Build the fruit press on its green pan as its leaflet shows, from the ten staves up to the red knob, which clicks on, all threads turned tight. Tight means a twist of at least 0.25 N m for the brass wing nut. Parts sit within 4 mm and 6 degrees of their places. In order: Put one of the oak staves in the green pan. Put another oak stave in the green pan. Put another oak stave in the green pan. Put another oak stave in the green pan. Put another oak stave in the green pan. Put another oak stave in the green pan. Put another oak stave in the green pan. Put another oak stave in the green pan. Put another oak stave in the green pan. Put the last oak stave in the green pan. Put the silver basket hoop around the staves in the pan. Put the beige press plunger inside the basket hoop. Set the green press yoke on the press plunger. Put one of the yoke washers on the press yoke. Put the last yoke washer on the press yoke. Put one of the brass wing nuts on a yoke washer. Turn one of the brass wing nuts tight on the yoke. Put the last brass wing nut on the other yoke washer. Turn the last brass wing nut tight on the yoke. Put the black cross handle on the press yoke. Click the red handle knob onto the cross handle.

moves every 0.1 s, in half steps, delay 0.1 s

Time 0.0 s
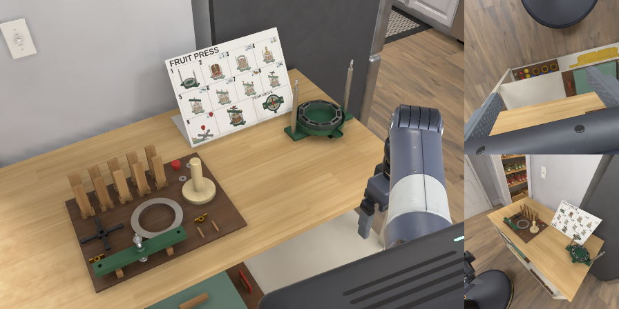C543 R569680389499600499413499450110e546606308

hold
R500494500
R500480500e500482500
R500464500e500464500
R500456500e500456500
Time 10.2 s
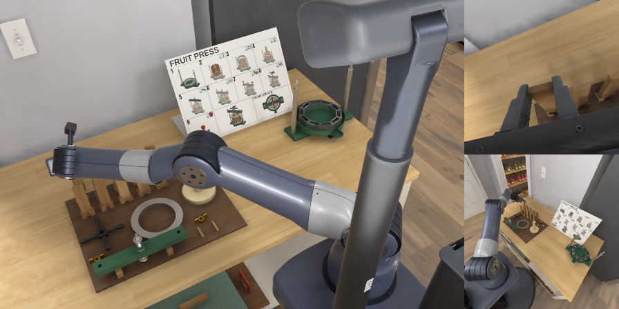C543 R383718479469567568593505537029e480660416

R599420519472586526500
R610438522475596529500
R617456525478600528500
R623468527481602528500
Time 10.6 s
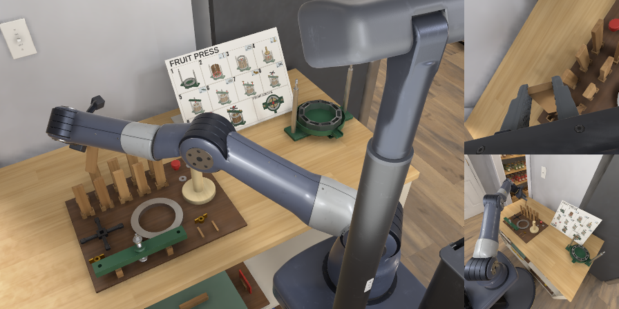C543 R403703484499577564592526471029e484651418

R626480530482604524500
R625492532481604518500
R625506534478602516500
R624514536475600516500
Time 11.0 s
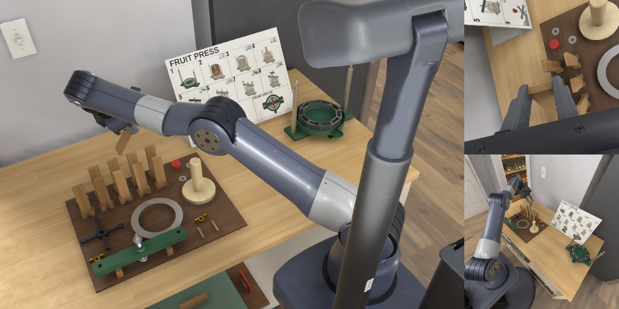C543 R430699491528587541539529413029e489647427

R617516535473596515500
R607518535475590513500
R597520538476586514500
R592518539479582514500
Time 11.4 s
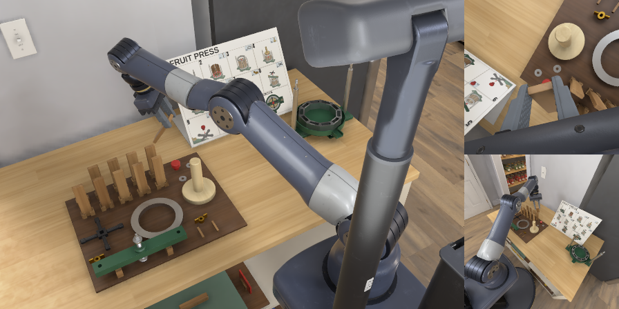C543 R454703499533594501469512406029e499647442

R586514542480580512500
R582512544480580512500
R582512548481582511500
R579508551484584508500
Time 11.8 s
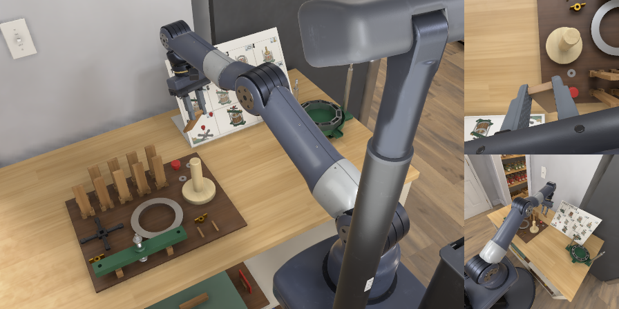C543 R472706508515594470419494441029e513646456

R577504555484586508500
R574502558482586506500
R575500563481590508500
R574500568481590508500
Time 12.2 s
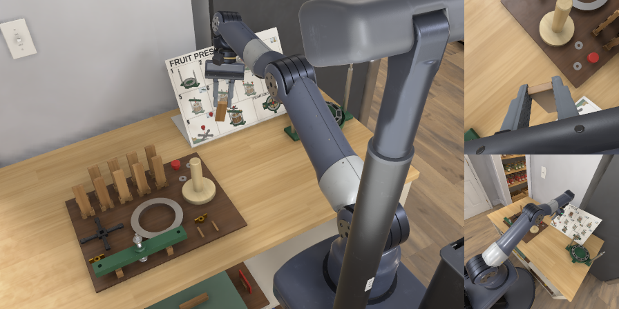C543 R488708521485589457401486505029e529648467

R577498573481590511500
R580500580480592512500
R583502582482592514500
R586504585486592515500
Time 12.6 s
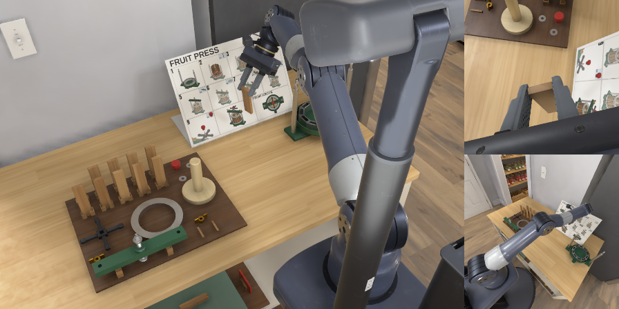C543 R505708538450580467430486570029e547649474

R589504587489592514500
R594508588491592515500
R596512582492590514500
R601512579493588515500
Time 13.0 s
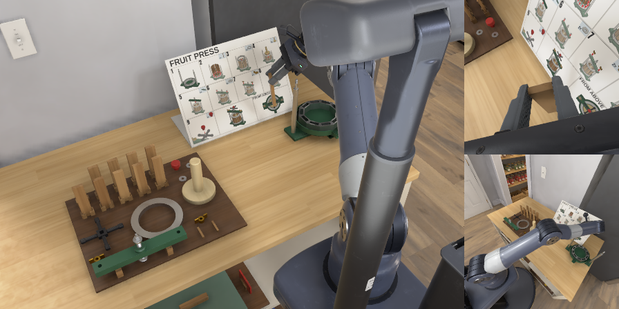C543 R526710558430572503494490599029e564646474

R606514572495588516500
R608518564495586516500
R590516547497568513500
R566512529499548507500
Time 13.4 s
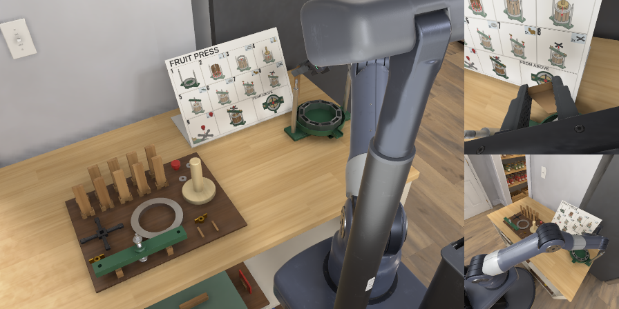C543 R549714573437565543556499583029e574641471

R536506513500526503500
hold
hold
R497498498500500500500
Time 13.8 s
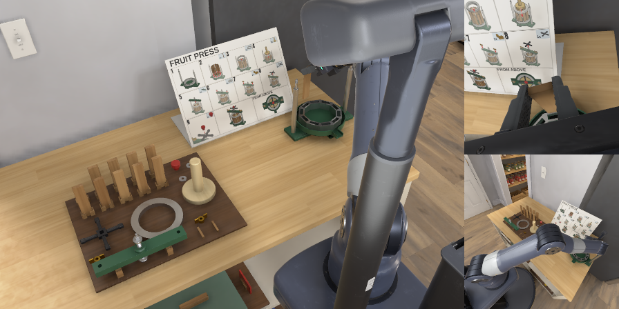C543 R556715576443563553569501573029e577639470

hold
hold
R497502490
R495508484501498498500
R495514486
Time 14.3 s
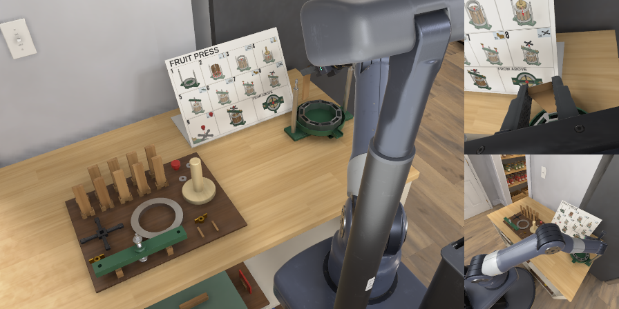C543 R555716575443563553569501573029e576639469

R499516494
R500512497
hold
hold
